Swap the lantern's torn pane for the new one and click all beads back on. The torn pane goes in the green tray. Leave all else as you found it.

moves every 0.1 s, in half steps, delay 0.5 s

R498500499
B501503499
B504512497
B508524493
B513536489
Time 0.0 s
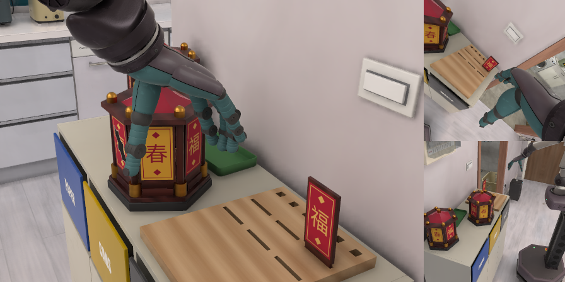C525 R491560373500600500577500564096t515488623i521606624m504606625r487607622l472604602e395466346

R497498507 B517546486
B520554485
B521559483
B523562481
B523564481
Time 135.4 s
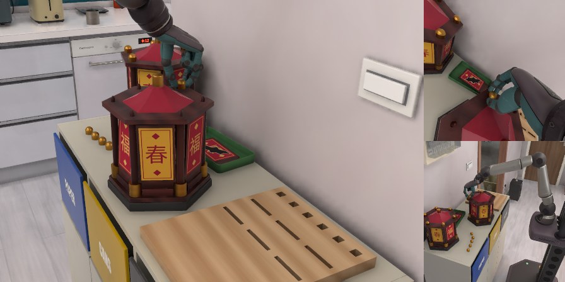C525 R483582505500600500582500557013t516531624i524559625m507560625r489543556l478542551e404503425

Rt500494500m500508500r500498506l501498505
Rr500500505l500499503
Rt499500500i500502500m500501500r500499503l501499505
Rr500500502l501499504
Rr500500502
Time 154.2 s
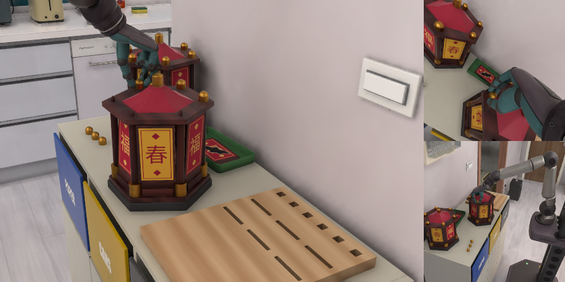C525 R460582504500600500582500557012t514532624i524558625m506561626r490543556l478542551e386498422

hold
R502498496t501511497m500493497
hold
hold
R500498496t501509498i499497499m499494498
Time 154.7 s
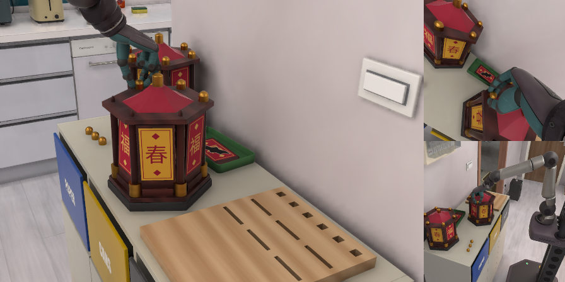C525 R460582503500600500582500557013t514532624i524558625m506561626r490543556l478542551e386498422

Rt500503499i500499499m500498499
Rt500499500i500501500m500501500
Rt500497500i500503500m500503500
Rt500496500i500505500m500505500
Rt500491500i500511500m500509500r500498503l500499501
Rt500494500m500507500r500498506l501498505
Rr500499504l500499504
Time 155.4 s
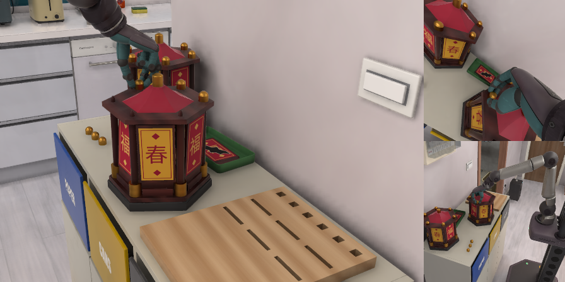C525 R460582503500600500582500557014t515531625i524559625m506561626r490543556l478542551e386498422

Rr500500502l501498504
Rr500500502l501499504
R499496497l501499504
R499482497m500499500r500500502l500500502
R498464499r500500502l500500501
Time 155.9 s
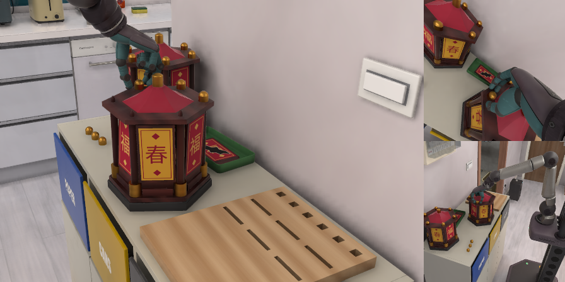C525 R460582503500600500582500557032t515523625i524570625m506571626r490541560l478540554e386498422

R486462518r500500502l500500501
R468474541r500500502
R450510564
R437548578
R432580580
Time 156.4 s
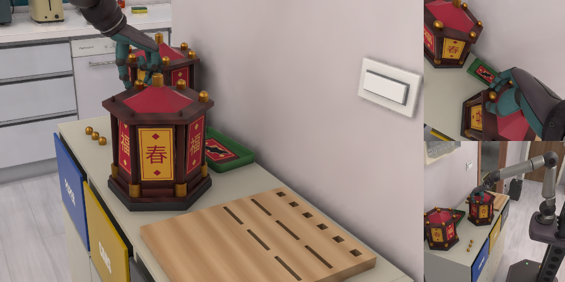C525 R460581503500600500582500557033t515523625i524571625m506571626r490541563l478539559e385498422

R430598579e533518561
R431608573
R432612569
R434616566
R436618565
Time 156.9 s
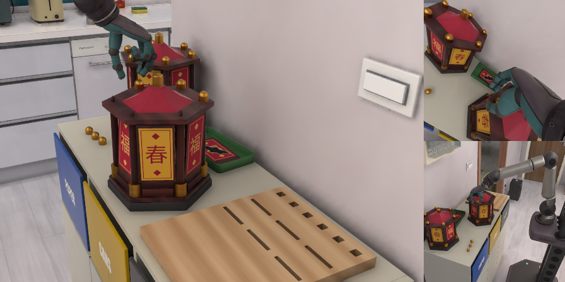C525 R453581513500600500582500557033t515523625i524571625m506570626r490541565l478539560e387499426

R440620562
R441620560
R449604550
R457586541
R472554525
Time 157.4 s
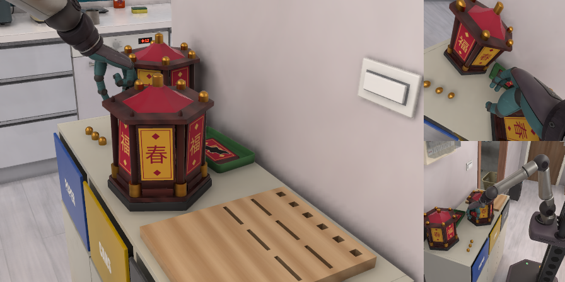C525 R441602528500600500582500557033t515523625i524571625m506570626r490541566l478539560e392504442

hold
R495510502
hold
R499500497500498500500
hold
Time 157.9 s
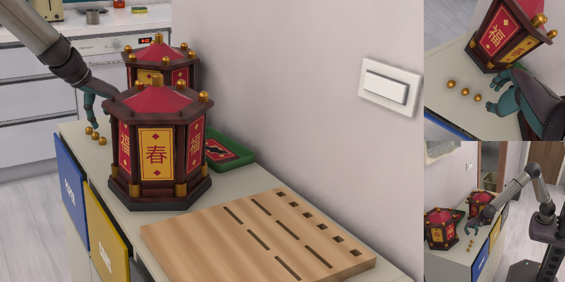C525 R430623538500600500582500557033t515523625i524571625m506570626r490541566l478539560e390512459

R499498497
hold
hold
R499506497
R499516497
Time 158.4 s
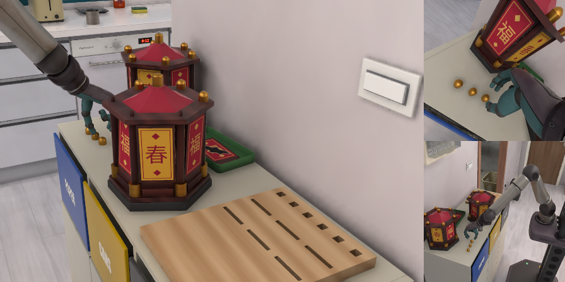C525 R429626540500600500582500558033t515523625i524571625m506570626r490541566l478539560e390513460

R499526497
R499530497
R499530497
R499530497
hold
R499512497
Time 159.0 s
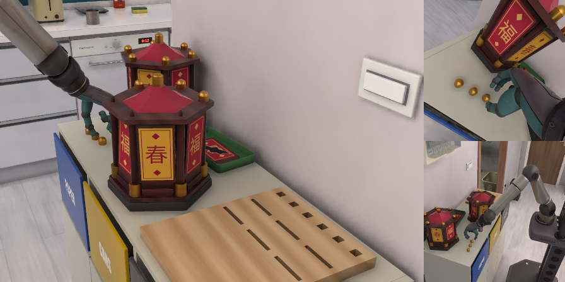C525 R429628540500600500581500558033t515523625i524571625m506570626r490541566l478539560e389513461

hold
Rt500506500i499496501m500494500
hold
Rt500505500i500494500m500494500
Rt500505500i500493500m500494500
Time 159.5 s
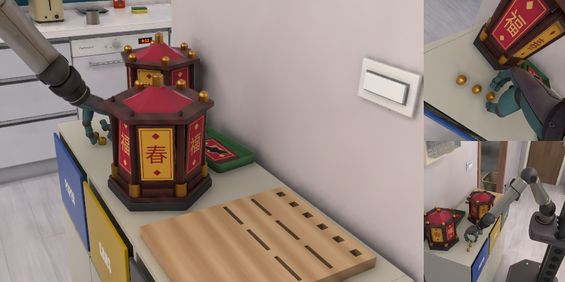C525 R429633540500600500582500558033t515523625i524571625m506570626r490541566l478539560e388516465

Rt500505500i500493500m500494500
Rt500505500i500493500m500494500
Rt500500499i500493499m500499499
Rt500504499i500497499m500497499
Rt501511497i499497498m500495497r500500499l501501499
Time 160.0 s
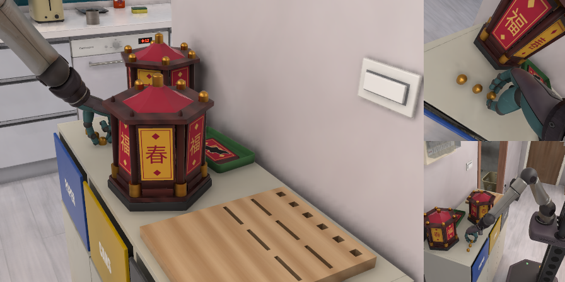C525 R429633540500600500581500558017t515530625i524563626m506562626r490541566l478539560e388516465

Rt502515496i499496498m500494497r500500497l501500497
R500496496t502513496l501500497
R500480496t501512497r500500497l501500497
R502458494r500500497l501500497
R511430485i498494498
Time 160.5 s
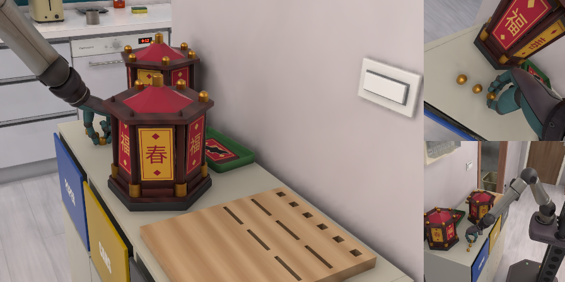C525 R429633540500600500582500558014t515530625i524559626m506559626r490541565l479539559e388516465

R520408472m499494498r500501497l500500498
R531390457
R537376446r500501497l500501498
R543368438
R545366432
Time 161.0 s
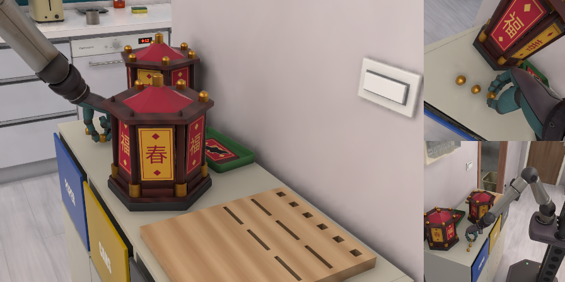C525 R429629539500600500581500558013t515531625i524559625m507560625r490540560l479539555e389514462

R549368427r500501499l500501499
R553372424500500500500
R557376420
R559380416
R560384412
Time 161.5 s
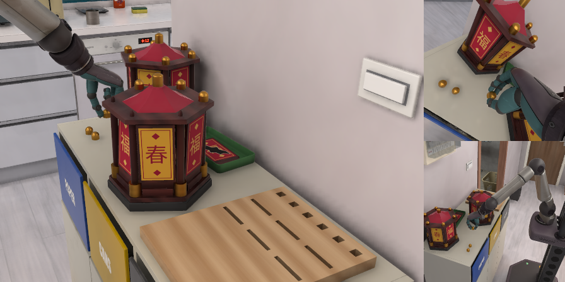C525 R437606530500600500582500558013t515531625i524559625m506559626r490542557l479540552e390504443

R564390408
R567398400
R571406395
R574416390
R578430385
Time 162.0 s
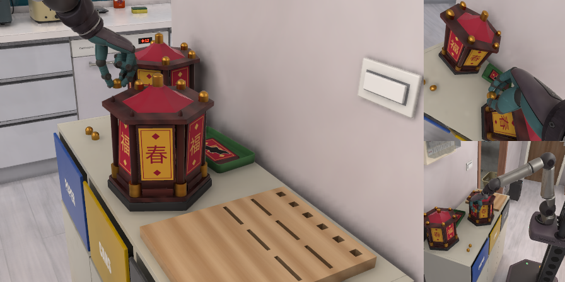C525 R448582515500600500582500558013t515531625i524559625m506559626r490542557l478541551e385498425

R583450378
R586470375
R587500374
R585526379500502500500
R579556392
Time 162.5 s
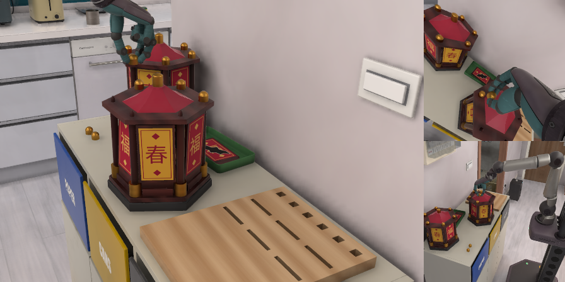C525 R462565495500600500582500558013t515531625i524559625m506559626r490542557l478541551e378497417

R570576410r499501499l500501499
R551578434t501513496
R532568459t500512497
R515546478
hold
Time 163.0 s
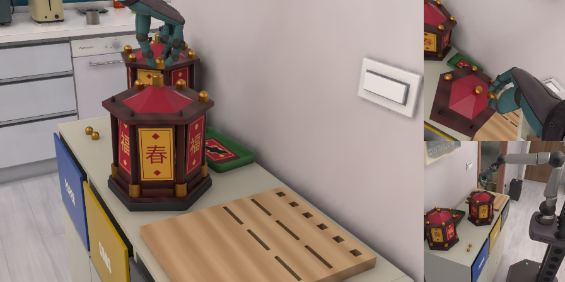C525 R478565473500600500582500557013t515531625i524559625m506559626r490542557l478541551e380497416

Ri499495499
hold
hold
hold
hold
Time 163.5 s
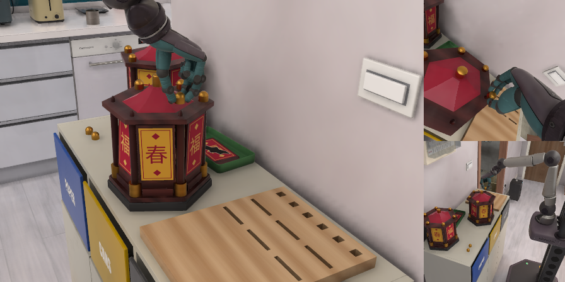C525 R486577464500600500582500557013t514531625i524559625m506560626r489543556l478542551e386498416

R498498499
R497498501
hold
hold
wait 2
R499500497
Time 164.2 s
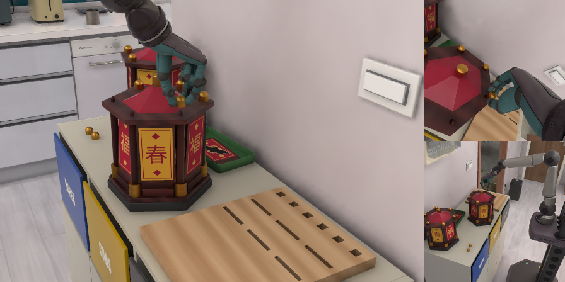C525 R486577464500600500582500557013t514531625i524560626m506560626r489543556l478542551e386498416

R499506497
R501510498
R501514498
R500514500
R498514499
R498514499
R499514497
R499514497
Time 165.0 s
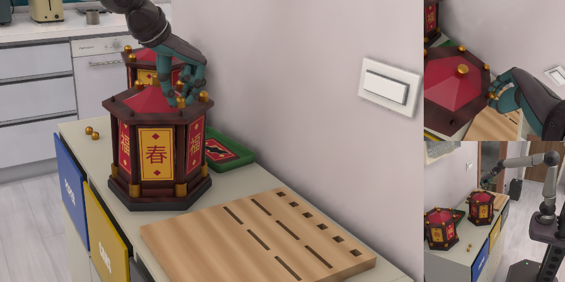C525 R486578465500600500582500557013t514531625i524560626m506560626r489543556l478542551e387498417

hold
R499506497
hold
hold
hold
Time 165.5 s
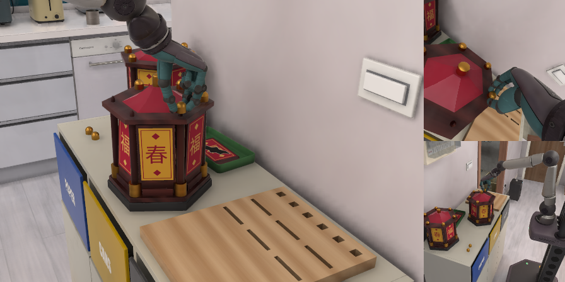C525 R486581465500600500582500557013t514531625i524560626m506560626r489543556l478542551e388498417

Rt501506499i500497499m500497499
Rt500499500i500499500m500499500
Rt500498500i500502500m500502500
Rt500496500i499505500m500504500
Rt500491499i500512499m500512499r500499502l500499501
Rt500493499i500510499m500510499r501497504l501497503
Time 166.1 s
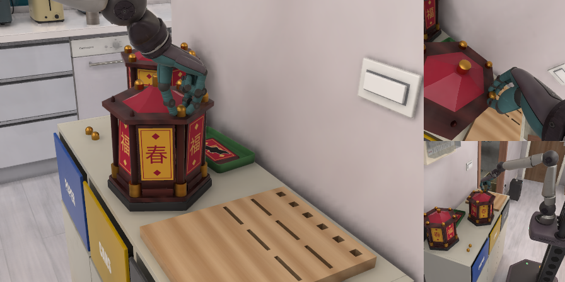C525 R486582465500600500582500557013t514531625i524560626m506560626r489543556l478542551e388498417

Rt500497500i500505500m500506500r500499505l500499504
Ri500501500m500501500r500499503l501499503
R496488498r500500502l501499505
R496470498t501501500m500499500r500500502
R492446510r500500502l500500504
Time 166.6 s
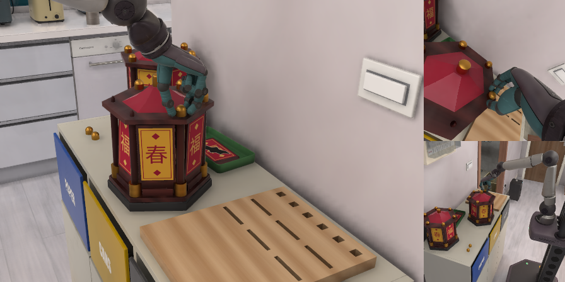C525 R486582465500600500582500557029t514524624i523568626m506568626r490542557l478541551e388498417

R485430526r500500502l500500502
R472418551r500500502
R454414574500498500500r500500502
R438424593500496500500
R423444607500494500500r500499501
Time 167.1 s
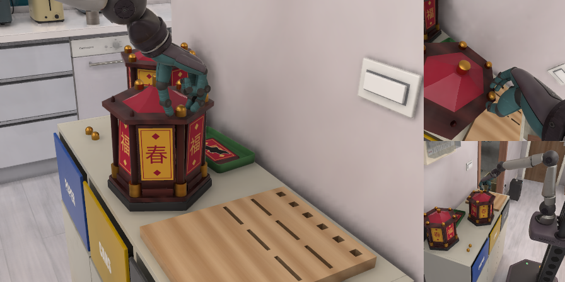C525 R486580465500600500582500557033t515523625i524571625m506571625r490541562l479539558e387498417

R418474613
R417506617500496500500r500500501
R419532618500496500500
R420554616
R422568611
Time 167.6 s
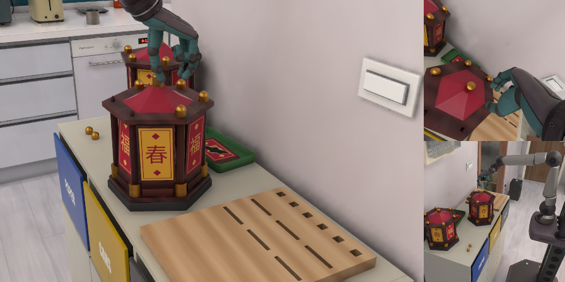C525 R479565477500600500581500558032t515523625i524571625m506570625r490541565l478539560e381497417

R424578605503498499500
R424584601503498499500e533510542
R424590596
R425594592500498500500
R425600588500498500500
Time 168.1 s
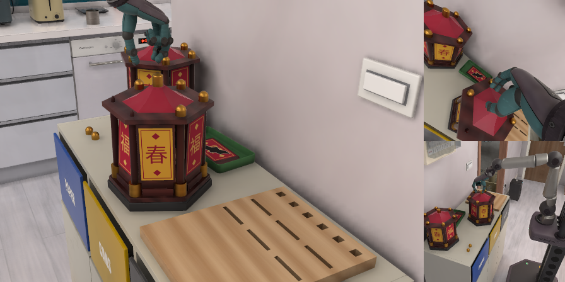C525 R462570502500600499580501560032t515523625i524571625m506570626r490540566l479539560e382497420

R426604584
R426606580
R427606578502498501500
R426608575
R426610573
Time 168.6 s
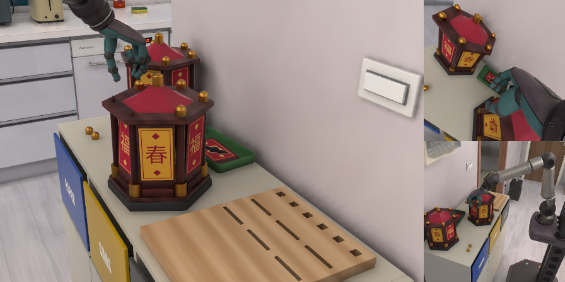C525 R449586519500600500579500561032t515523625i524571625m506570626r490540566l479539560e388500431

R427612572
R432604565501498498500
R443588554
R458564539
R474536522
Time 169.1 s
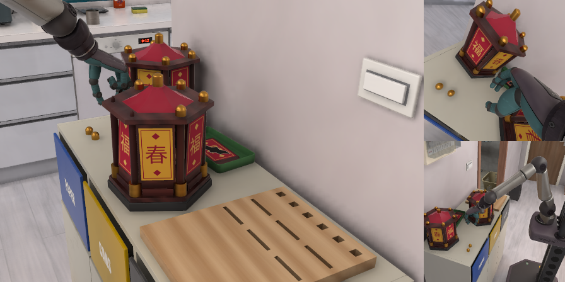C525 R435606535500600500579500562032t515523625i524571625m506570626r490540566l479539560e390506448

R488516508
hold
hold
hold
R499508497
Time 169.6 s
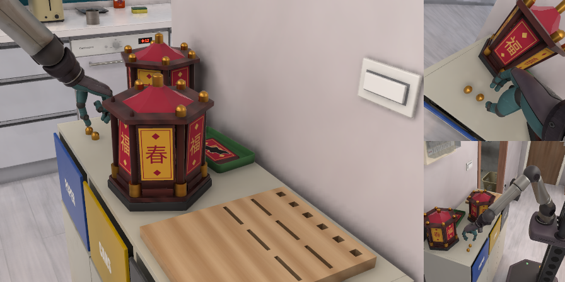C525 R423625547501600500578500563032t515523625i524571625m506570626r490540566l479539560e386514464

R499518497
R499526497
R499530497
R500530496
R500528496
R499520497
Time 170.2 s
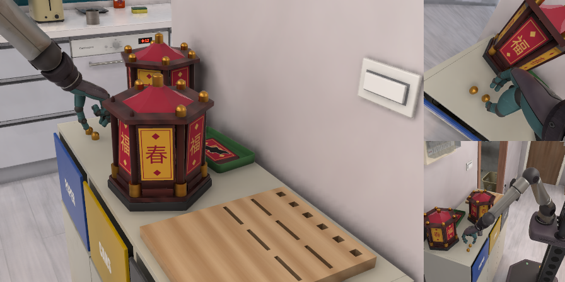C525 R423626548501600500578500563032t515523625i524571625m506570626r490540566l479539560e385515465

hold
hold
Rt500506500i500495500m500495500
hold
Rt500505500i500495500m500494500
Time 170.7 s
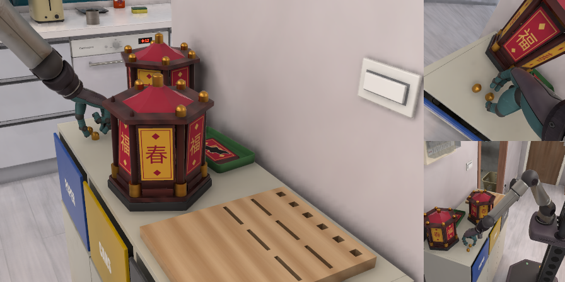C525 R423632548500600500578500563032t515523625i524571625m506570626r490540566l479539560e384518469

Rt500505500i500495500m500494500
Rt500504500i500495500m500494500
Rt500505500i500495500m500494500
Rt500500499i500495500m500499499
Ri500495500m500500499
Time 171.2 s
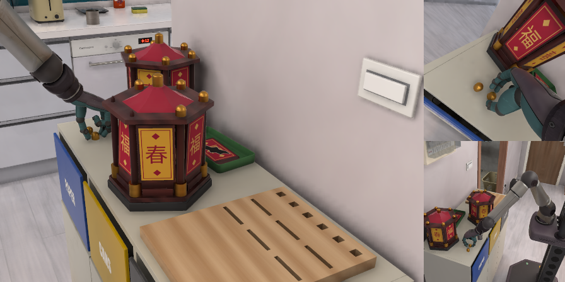C525 R422633548501600500578500563022t515529625i524566625m506565626r490540566l479539560e383518469

hold
Rt500508499i500499499m500495499r500500499
Rt501514497i499497498m500493498r500500497l501500497
Rt501510498i499499499m500496499
R500494496i499497499m500495498r500500497
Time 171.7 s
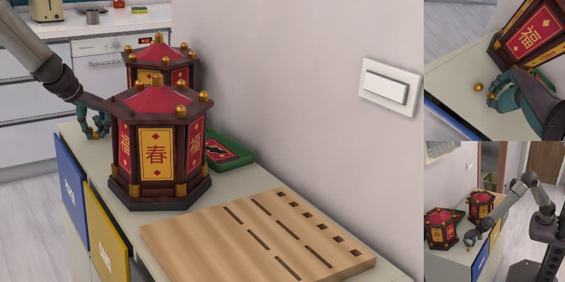C525 R422633548501600500578500563015t515530625i524559626m506561626r490540566l479539560e383518469

R500478496t500510497i499495498m500494497r500500497l501500497
R501458492t500511497m500493497
R507436477502498501500r500500497l500501498
R513420458500496500500r500500497l500500498
R522404436500494500500t501512497l500501498
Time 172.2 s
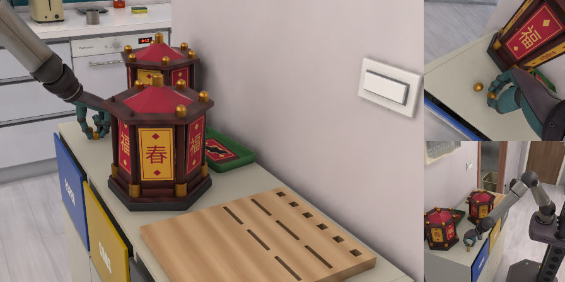C525 R422633548501600500578500563013t516532624i524559625m506561626r490540563l479539557e383518469

R530394422500492500500r500501498l500501498
R537390409
R542390405499492502500m499493497r500501498l500501499
R543392401499492502500t500513496i499495499r499501499
R546394400500490500500t500514496i499494499m499492497r499501499l500501499
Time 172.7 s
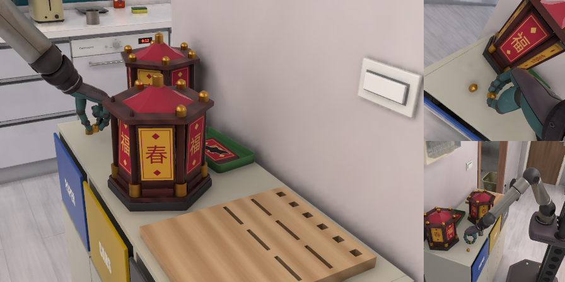C525 R424624544501600500577499563012t516532624i524559625m507560625r490540559l479539553e385511460

R546398398500490500500i499493498r500501499
R547398396500488500500m500491496r500502499
R546402394500488500500
R545404391500484500500
R544412384500482500500
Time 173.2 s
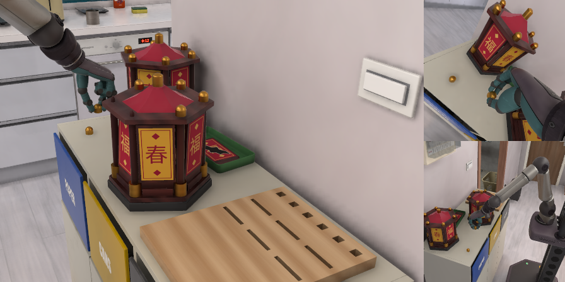C525 R431603527500600500574500567012t516532624i524559625m506560625r490541557l478541551e386501436

R543422379498482499500
R542440377500482500500
R541460380500484500500
R532486403
R525508430
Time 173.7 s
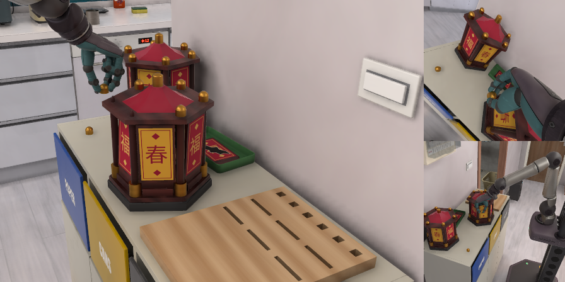C525 R441584507500600500569500573012t516532625i524558625m506560625r490543556l478542551e377497417

R514514460
R506512481
hold
R500502496
hold
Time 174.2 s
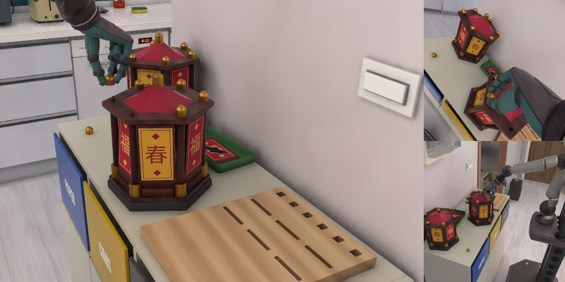C525 R448575486500600500561500579012t515532625i524558625m506560625r490543556l478542551e367497411

hold
hold
hold
hold
R501500498
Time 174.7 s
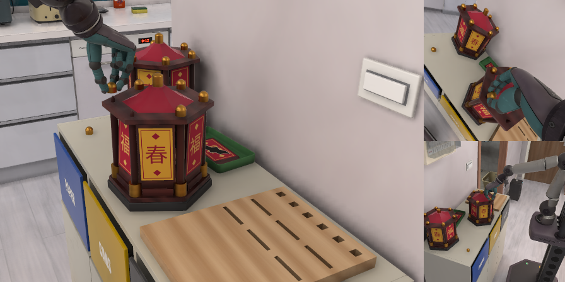C525 R450577482500600500561500579012t515532625i524558625m506560625r490543556l478542551e367497411

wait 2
R501502498
R501506498
R501510498
R500514500
R500514500
R500514500
R499514497
R499514497
R499514497
